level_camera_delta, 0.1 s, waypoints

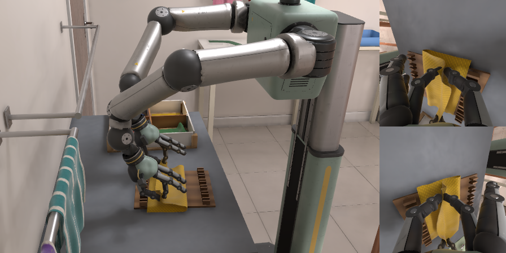R -81 743 1237, 48 88 -2, 88 -48 5, 0, tips 0 -9 145, 23 89 140, 0 5 148, -23 89 140. L -71 747 1035, 48 88 5, -87 48 -4, 0, tips 0 11 146, 23 -78 145, 0 -7 149, -23 -79 145. Base. Camera 800, 1 44 90, 100 -3 0

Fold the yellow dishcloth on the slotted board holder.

R487512499501500495500t500511495i500502499m500483491r500500500 L486511498500500496500t500489495i500500500m500519491r500500500 B500500500
